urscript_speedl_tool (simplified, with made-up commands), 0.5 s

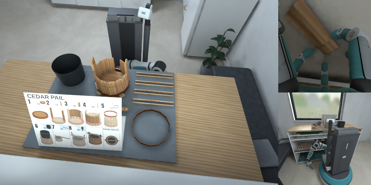R 363 1670 886, 0 100 0, 71 0 -70, 141, tips 0 -117 130, 35 -11 147, 35 48 146, -35 48 146, -35 -11 147. Base. Camera 1704, 1 83 56, 100 -2 0

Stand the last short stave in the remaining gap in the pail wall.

speedl(in_tool([0.000, 0.000, 0.033, 0.00, 0.00, 0.00]), a=5)
rq_move(28)
set_thumb([0.000, 0.000, 0.000])
set_index([0.000, 0.000, 0.000])
set_middle([0.000, 0.000, 0.000])
set_ring([0.000, 0.000, 0.000])
set_little([0.000, 0.000, 0.000])
set_base([0.000, 0.000, 0.000])
